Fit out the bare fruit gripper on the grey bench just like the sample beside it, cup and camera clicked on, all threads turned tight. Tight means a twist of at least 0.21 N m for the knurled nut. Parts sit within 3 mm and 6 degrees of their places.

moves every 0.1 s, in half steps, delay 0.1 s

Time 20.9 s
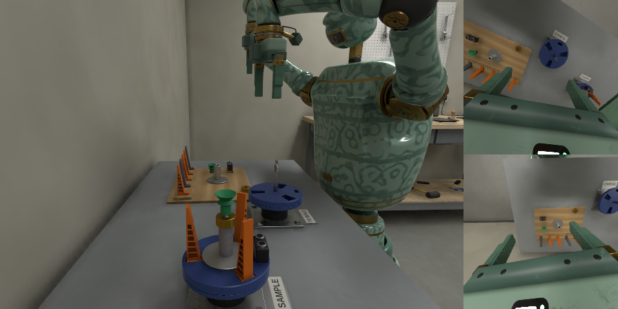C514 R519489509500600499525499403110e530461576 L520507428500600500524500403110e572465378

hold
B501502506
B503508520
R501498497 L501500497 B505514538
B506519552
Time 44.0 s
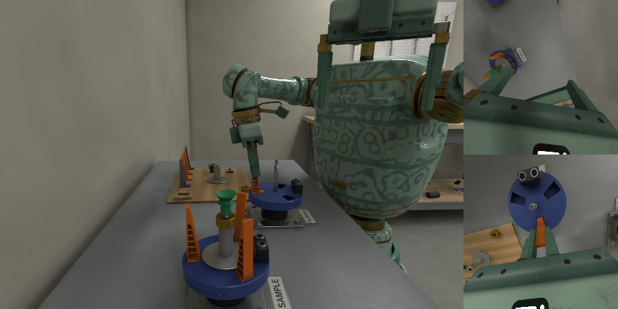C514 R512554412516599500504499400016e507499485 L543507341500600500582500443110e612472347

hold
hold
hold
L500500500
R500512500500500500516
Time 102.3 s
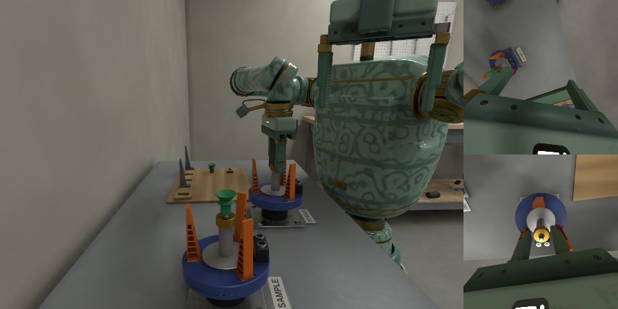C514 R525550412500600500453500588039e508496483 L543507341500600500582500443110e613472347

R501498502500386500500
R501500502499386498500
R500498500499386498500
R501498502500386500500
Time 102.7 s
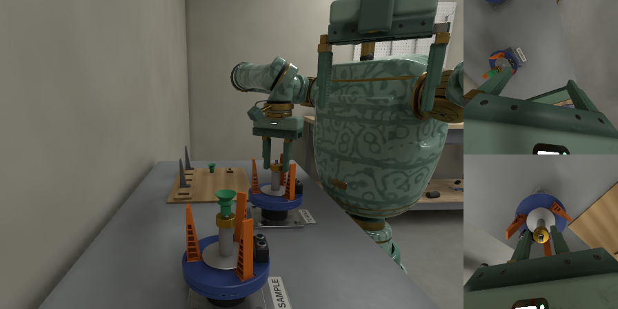C514 R525550412500600500406500535039e509492483 L543507341500600500582500443110e613472347

R501498502500386500500e503488501
R503500501499386498500
R500500500499386498500
R500498500500386500500
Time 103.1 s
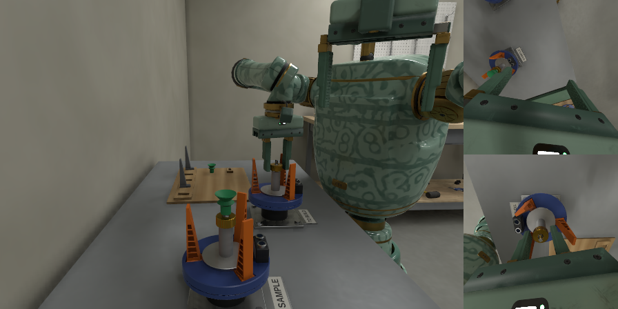C514 R525550412501600500411501455039e510490483 L543507341500600500582500443110e613472347

R500498500500386500500
R501498502500386500500
R501498502499386498500
R501498502499386498500
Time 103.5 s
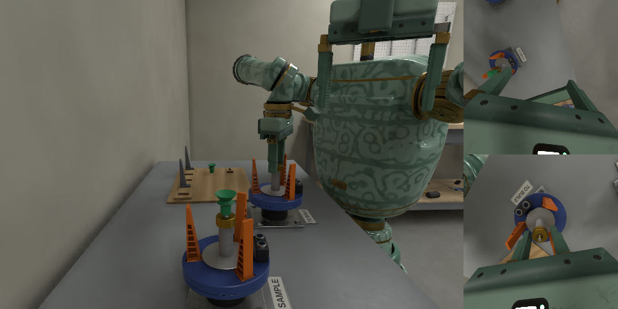C514 R525550412500600500483500402039e511487483 L543507341500600500582500443110e612472347

R501500502499386498500
R500500500500410500500
R500498500500454500500
hold
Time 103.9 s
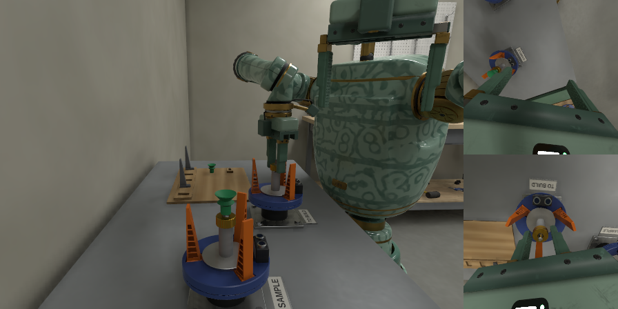C514 R525550412500600500541500409039e511485483 L543507341500600500582500443110e612472347

hold
R501500502
R503500501500502500461
hold
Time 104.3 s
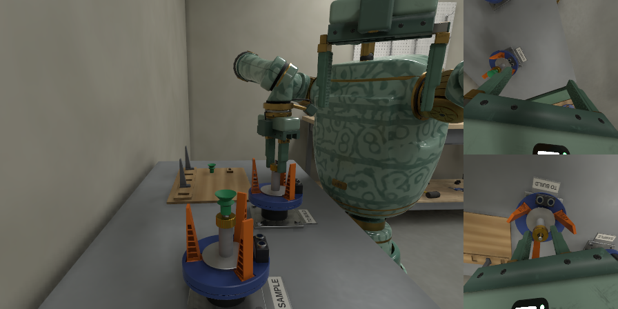C514 R525550412500600500543500410037e511485483 L543507341500600500582500443110e612472347

hold
hold
R502498499500518500500e496508505
R502498499500550500500
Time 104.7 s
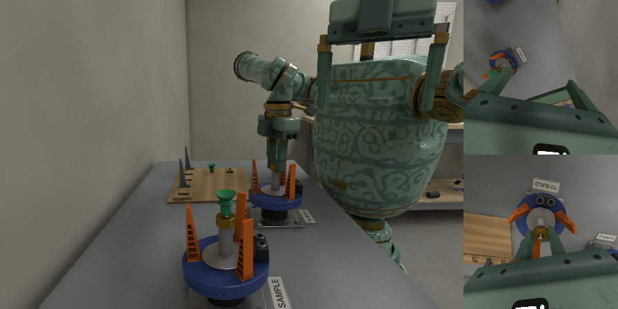C514 R525550413500600500538500408029e511486483 L543507341500600500582500443110e612472347

R502498499500580500500
R502498499501600502500
R502498499501610502500
R502498499501612502500
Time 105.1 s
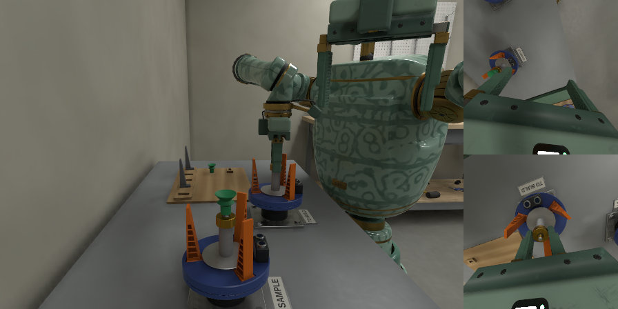C514 R525550413500600500464500407029e510488483 L543507341500600500582500443110e612472347

R502498499500612500500
R502498499500614500500
R501498497500614500500e496518498
R501498497500614500500
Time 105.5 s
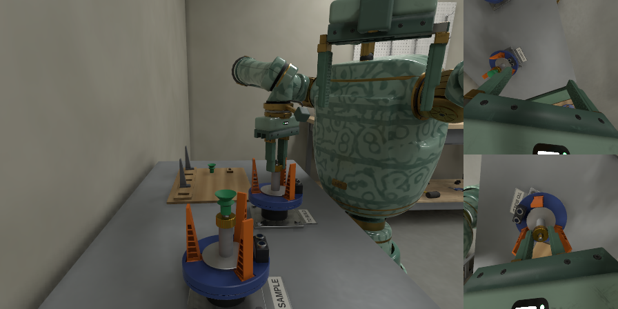C514 R525550413500600500412500452029e510490483 L543507341500600500582500443110e613472347

R501498497500614500500
R501498497500612500500
R501498497500612500500
R500498496500614500500
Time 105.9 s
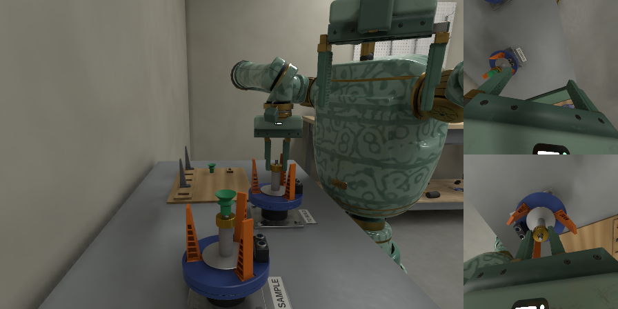C514 R525550413501600500405501530029e509493483 L543507341500600500582500443110e613472347

R500498496501614502500
R500498496501614502500
R498498497499614503500e496526500
R498498497499614503500
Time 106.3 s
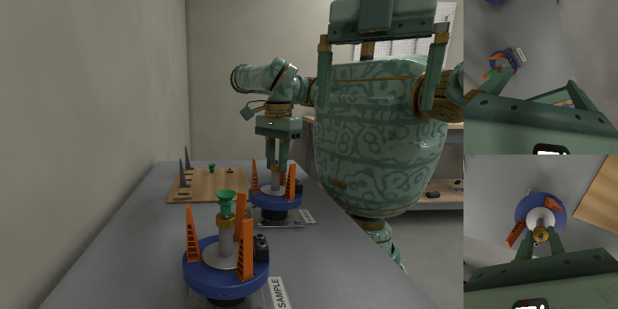C514 R525550413501600500457500590029e508497483 L543507341500600500582500443110e613472347

R498498497500614500500
R498498497500614500500
R498498497501614502500
R499498498501612502500
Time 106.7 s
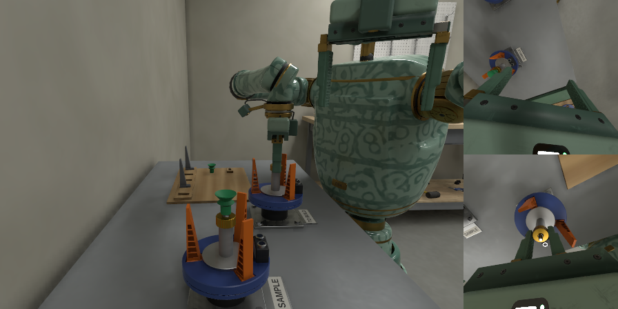C514 R525550413500600500535500594029e508501483 L543507341500600500582500443110e613472347

R499498498500614500500
R499498498500614500500
R499498498500614500500
R499498498500614500500
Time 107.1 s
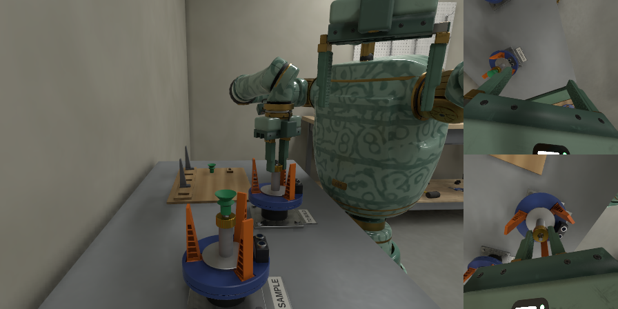C514 R525551413500600500596500529029e508506482 L543507341500600500582500443110e612472347

R499498498500602500500
R499498498500582500500
R499498498500554500500
R499498498500526500500
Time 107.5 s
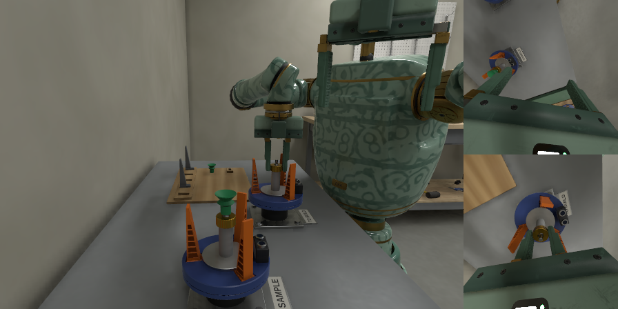C514 R525551413500600500598500481029e508509482 L543507341500600500582500443110e612472347

hold
hold
R499498498500500500510
R499498498500500500509
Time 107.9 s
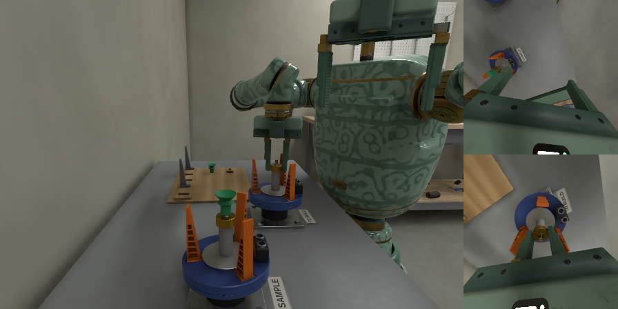C514 R525551413500600500598500478038e508509482 L543507341500600500582500443110e612472347

hold
hold
R502498503500492500500
R501498502500454500500
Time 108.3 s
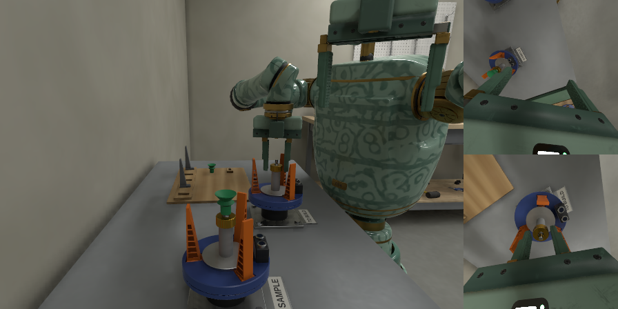C514 R525550412500600500598500480038e508509482 L543507341500600500582500443110e612472347

R501498502500414500500e499486503
R500500500498392501500
R503500501498386501500
R501500502500386500500
